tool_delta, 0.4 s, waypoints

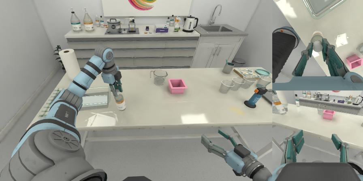R 345 529 302, -32 28 90, 93 -7 35, 85. L -105 457 527, 12 99 11, 37 -14 92, 27. Camera 647, 0 65 76, 100 0 0

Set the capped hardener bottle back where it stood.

R500500499500500500500 L511437503516508482475
